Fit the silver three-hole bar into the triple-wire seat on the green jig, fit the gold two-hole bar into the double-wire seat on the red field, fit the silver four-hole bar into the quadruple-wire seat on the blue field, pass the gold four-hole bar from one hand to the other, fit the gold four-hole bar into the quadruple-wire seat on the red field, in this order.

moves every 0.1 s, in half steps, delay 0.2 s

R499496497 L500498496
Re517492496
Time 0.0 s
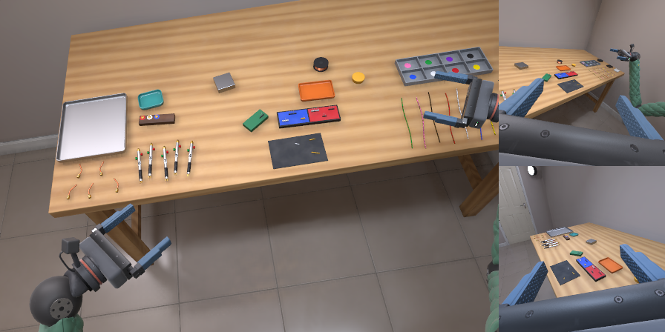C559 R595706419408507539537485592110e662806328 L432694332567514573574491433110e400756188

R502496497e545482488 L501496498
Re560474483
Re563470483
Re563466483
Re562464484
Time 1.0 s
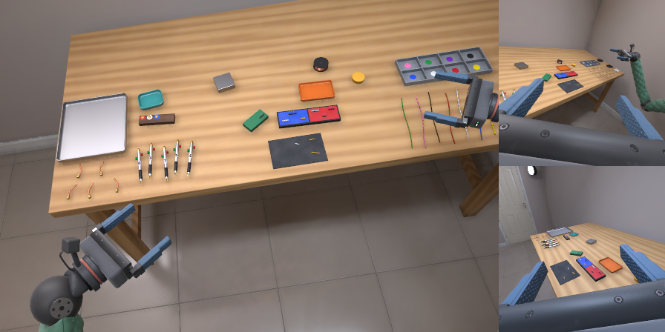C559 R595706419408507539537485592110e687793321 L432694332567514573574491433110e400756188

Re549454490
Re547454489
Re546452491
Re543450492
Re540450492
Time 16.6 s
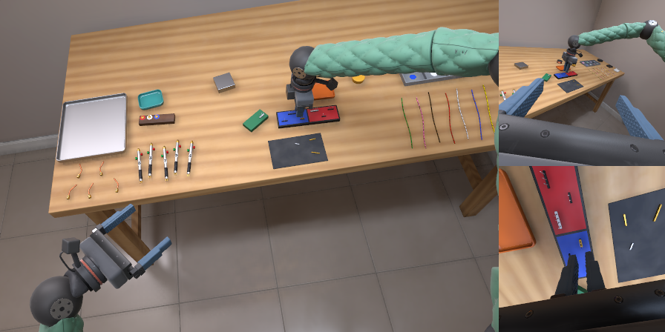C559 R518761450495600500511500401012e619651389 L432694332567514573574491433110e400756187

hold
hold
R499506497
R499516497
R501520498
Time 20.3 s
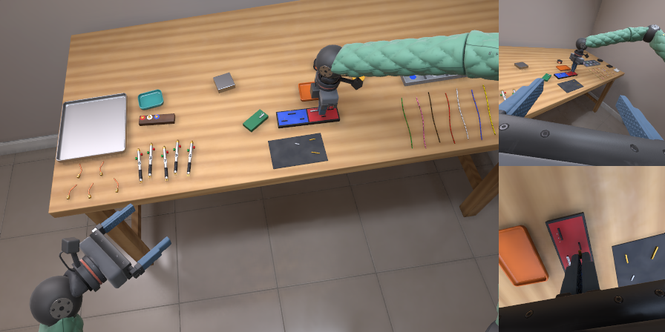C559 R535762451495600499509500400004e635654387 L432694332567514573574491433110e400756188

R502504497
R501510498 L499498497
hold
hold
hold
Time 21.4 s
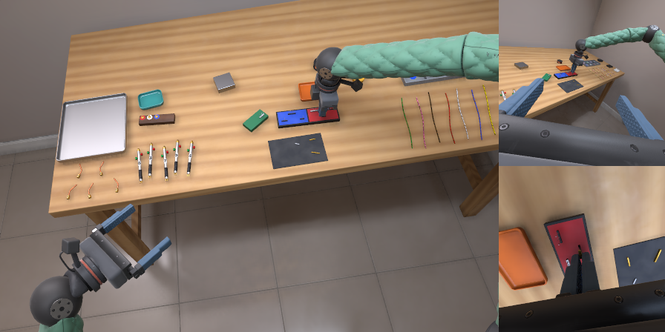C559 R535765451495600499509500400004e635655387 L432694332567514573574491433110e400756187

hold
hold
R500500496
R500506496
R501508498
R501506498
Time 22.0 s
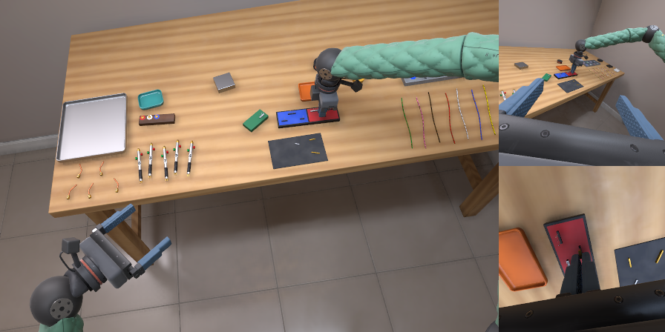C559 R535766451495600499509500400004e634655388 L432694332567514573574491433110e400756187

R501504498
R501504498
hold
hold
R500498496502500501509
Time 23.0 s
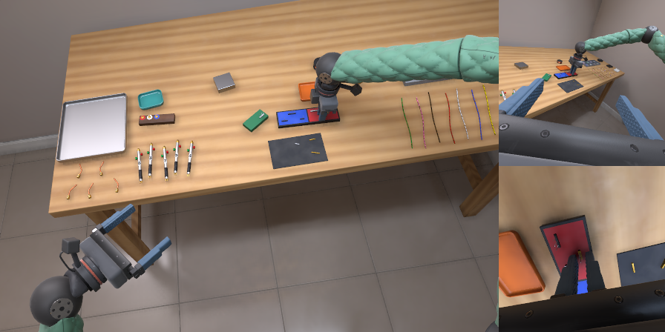C559 R536769451494600500509500400013e634656388 L432694332567514573574491433110e400756187

R498458499
R486456510
R475464522
R473484523
R481504519
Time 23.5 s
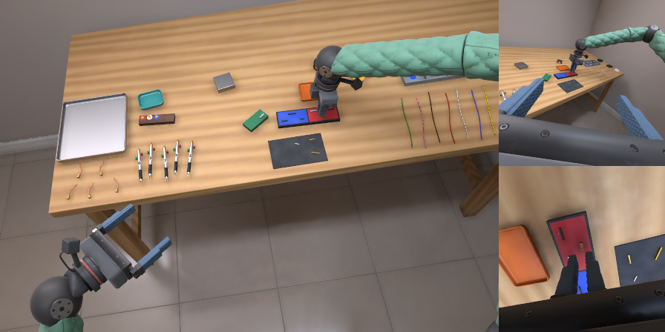C559 R534762453494600500509501400013e634654387 L432694332567514573574491433110e400756187

R490504508
R497498501
hold
R502494497 L500496496
hold
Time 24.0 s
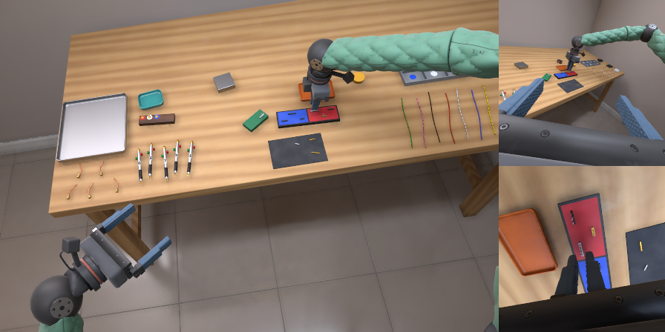C559 R530762457494600500509500400013e628655389 L432694332567514573574491433110e400756187

hold
R501506498
R501516498
R499520497
R500518496
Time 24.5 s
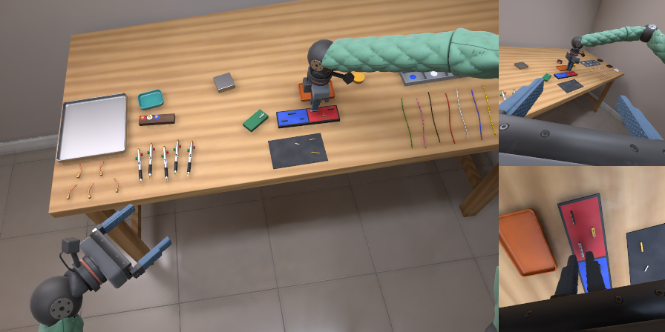C559 R530763457494600500509500400013e628655389 L432694332567514573574491433110e400756187

R502514497
R502510497
R499504497
hold
hold
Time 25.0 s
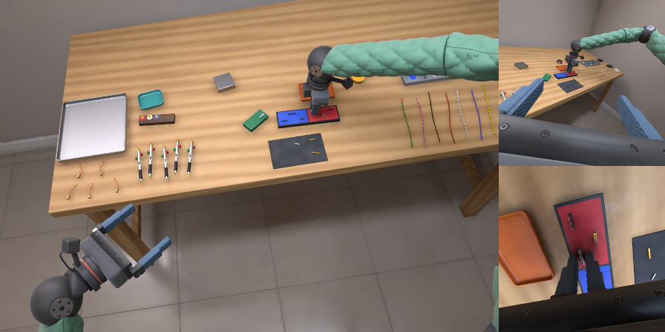C559 R530769457494600500509500400013e627657390 L432694332567514573574491433110e400756188

R502494497501500498497
hold
hold
R501496498500500500497
hold
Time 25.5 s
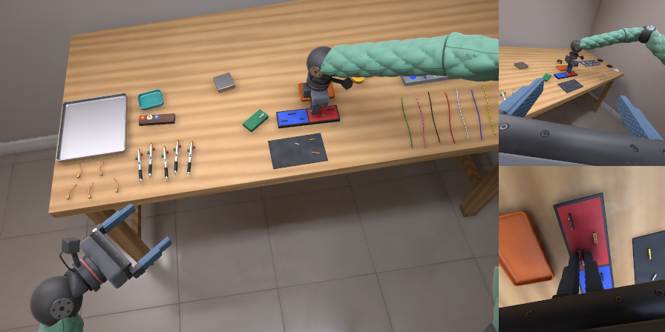C559 R530769457495600500509501400009e626657390 L432694332567514573574491433110e400756187

R501496498500500500497
hold
hold
R500496496500500500508
hold
hold
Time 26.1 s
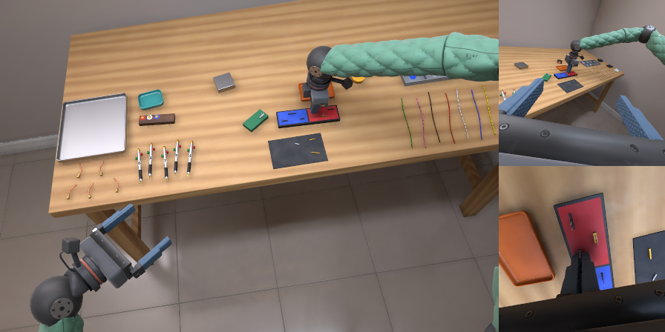C559 R530769457495600500509500400003e626657390 L432694332567514573574491433110e400756188

hold
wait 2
R501482498
R501468498e483492501
R499460497
R498462496
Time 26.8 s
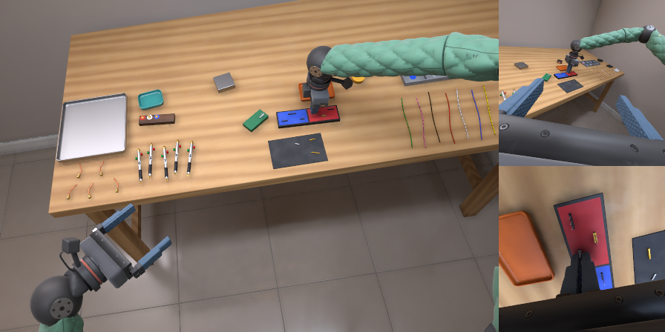C559 R530768457495600500509500400003e627657390 L432694332567514573574491433110e400756188

R489470495
R477476495
R461488494
R450494493
R440496491
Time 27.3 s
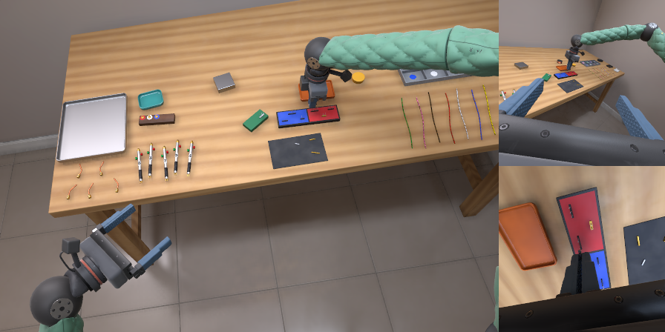C559 R527760457495600500510500400003e625653389 L432694332567514573574491433110e400756187

R439500492 L500496496
R455508493
R477514495
R495510497
hold
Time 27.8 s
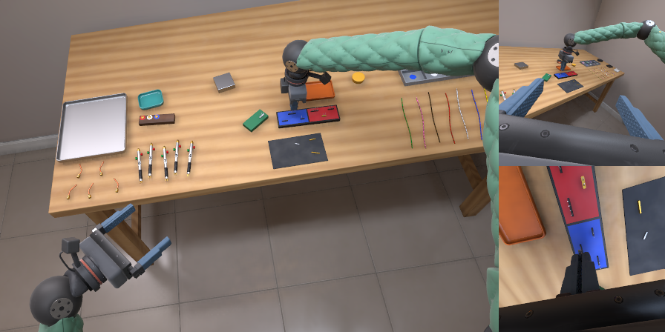C559 R512761456495600500509500400003e612653390 L432694332567514573574491433110e400756187

hold
L499498497
R500496496
R500502496
R501506498
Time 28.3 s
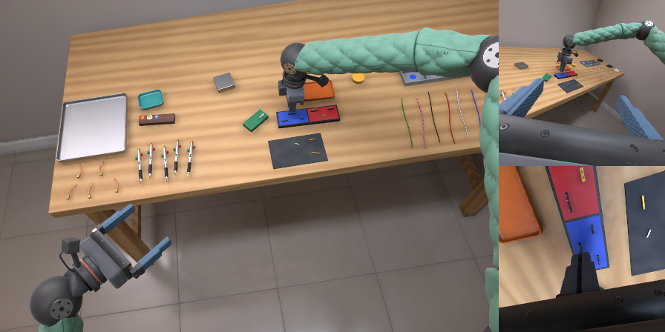C559 R512763455495600500510500400003e611654391 L432694332567514573574491433110e400756187

R501504498
hold
hold
hold
R502498497
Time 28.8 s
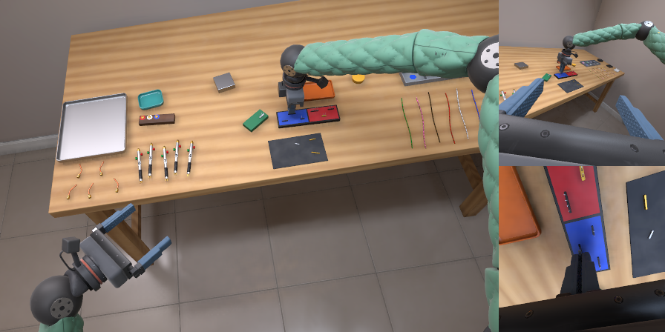C559 R512764455495600500509500400003e611654391 L432694332567514573574491433110e400756187

R501500498
R501502498
R499502497
hold
hold
hold
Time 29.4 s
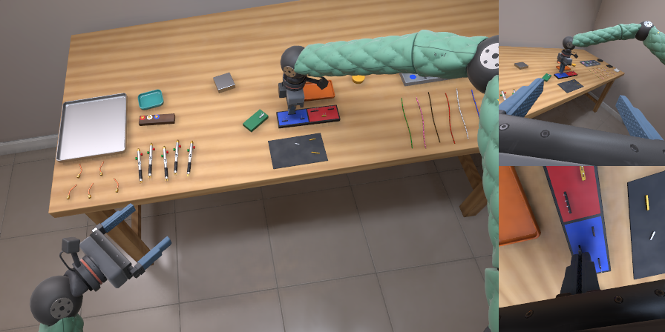C559 R512765455495600500509500400003e611655391 L432694332567514573574491433110e400756187

R502502497
R502508497
R501512498
R501510498500498500500
hold
hold
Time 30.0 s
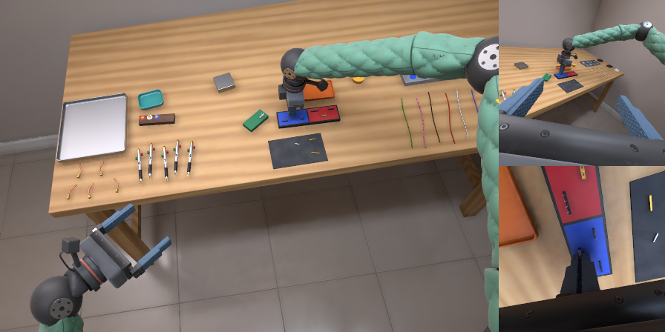C559 R512768455495600500509500400003e610656391 L432694332567514573574491433110e400756187

R502496497501500498510
R502496497501500498509
R499496497
hold
R499492497 L502498497498500499500
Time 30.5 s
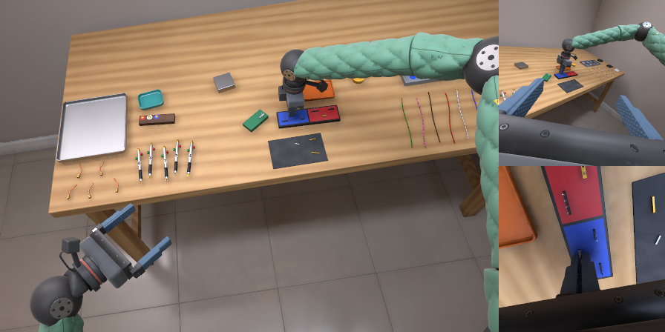C559 R512769455495600500510500401006e610656392 L432694332567514573574491433110e400756187

R502478497 L514504497492500495500
R504464498 L527512498482502491500
R510454499 L545520500469502485500
R522454499e503490495 L563530504459502479500
R541462502 L580536512451500476500
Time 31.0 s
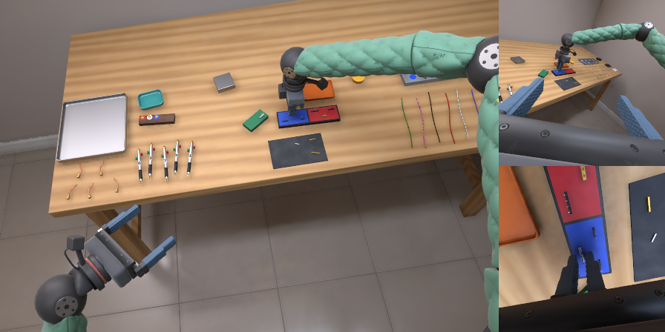C559 R512765455496600500510500401012e611655391 L435695333568516571573484434110e400755187

R556470505 L590542521447498476500
R568472508 L596542534446494480500
R576470507 L597544544445492487460
R576470507 L590540552446488492460
R578470507500502500500 L585538560448484493460
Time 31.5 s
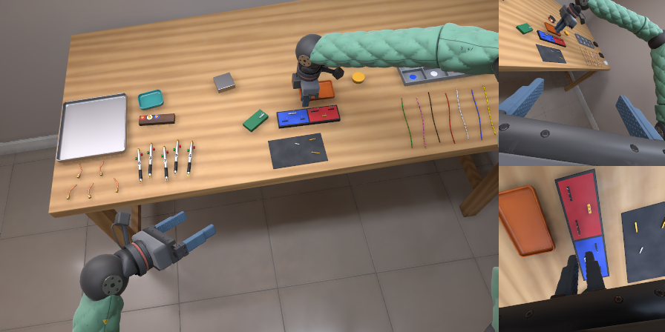C559 R524756457495600500510500401012e623652388 L458707338572532561566441453110e397746195

R579468505 L583538566448480493460
R577470506500500500500 L578536568449476494460
R578470507 L574534570448472496463
R576470507e542510489 L570532572449468494500
R571470507e535506489 L568532573451464495500
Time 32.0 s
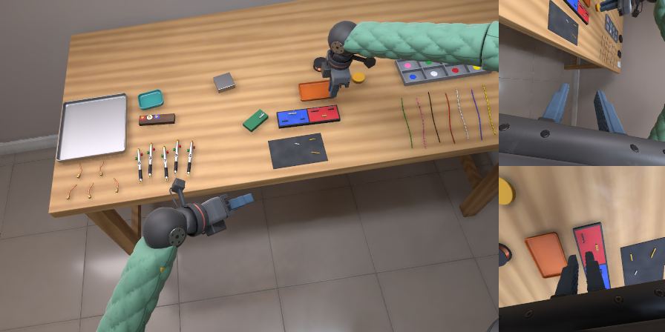C559 R545749460495600500510500400012e644653384 L481718356567555550564423499030e399730219

R562472503e530512493 L564532571451462495500
R548478502e521514497 L561532569451460495500
R535484501e507510500 L561534569450460497500
R519490500 L560534570451458500500
R507494497 L556534568451458500500
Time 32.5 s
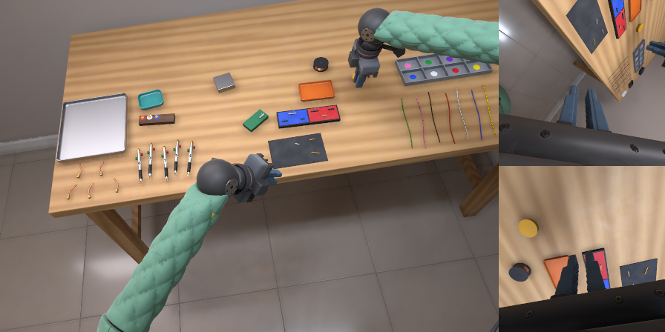C559 R563743462495600500510500400012e659657380 L500728377555574539551433555013e410713247

L554534565451458500500
L556536566452458501500
L559538568454460502500
L559540568458466502500
L560544570470476502500
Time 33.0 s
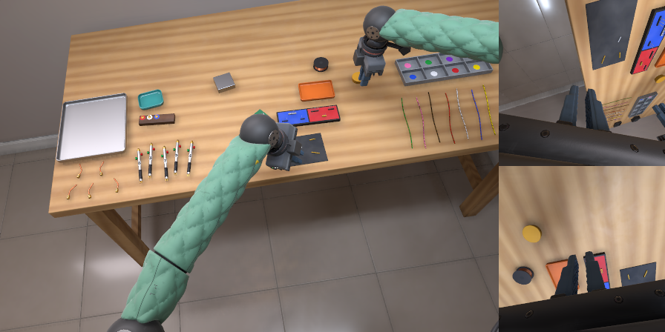C559 R566742462495600500510500400012e661657379 L516739397544588519520470593013e433701274

L556548568483486501500
R500494496 L543554553
L530558535500498500500
L512550515
L503536502
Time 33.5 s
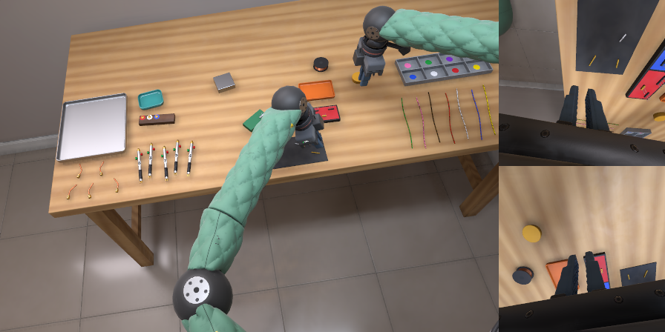C559 R566742462495600500510500400012e661657379 L531753416541591504501496600013e462703294

L499516497
hold
hold
hold
L499498497
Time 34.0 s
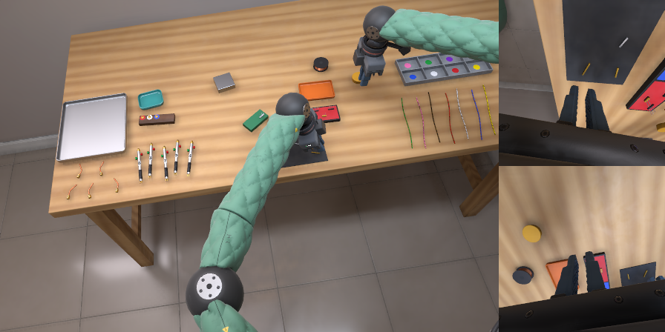C559 R566742462495600500510500400012e661657379 L533762418541591504500495600013e465708296

hold
L499496494
R500494496 L499494494
hold
hold
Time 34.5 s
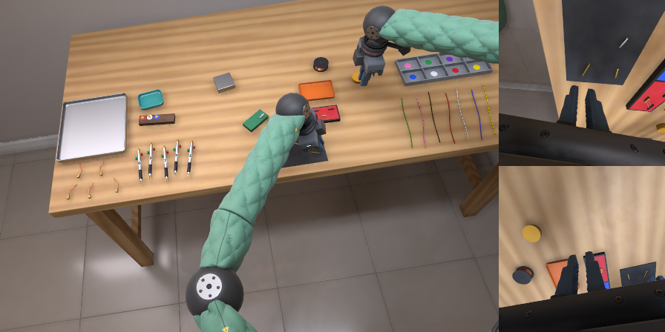C559 R565742462495600500510500400012e661657379 L533762418541591505500495600013e465708296

hold
L502510497
L502522497
L499528497502502501500
L499524497
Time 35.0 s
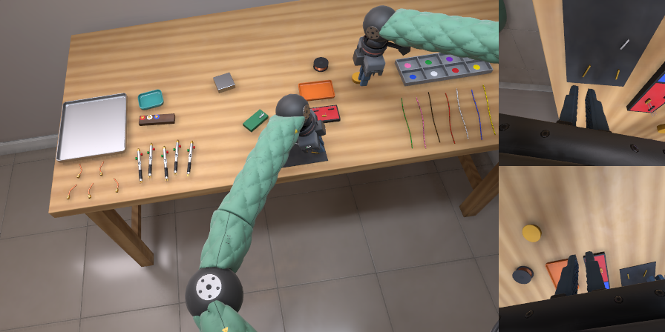C559 R565742462495600500510500400012e661657379 L533764418541591505500495600013e465708296

L500518496
L500512496
L499506497
hold
hold
